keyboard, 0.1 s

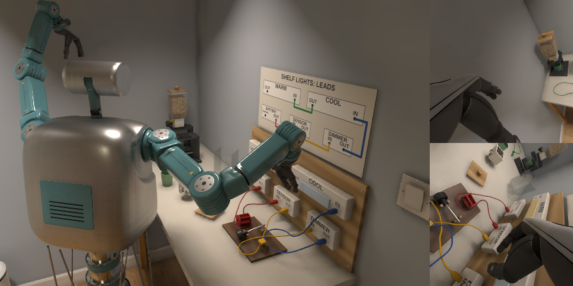R 253 491 932, 43 90 -8, -30 22 93, 13, tips 16 27 124, 16 67 125, 6 43 74. L -659 121 1534, 0 100 0, -21 0 -98, 96, tips 15 12 123, 21 -106 124, 4 -106 125. Base. Camera 706, 0 34 94, 100 0 0

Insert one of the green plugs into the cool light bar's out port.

R> x1 B 18 12 -0.1
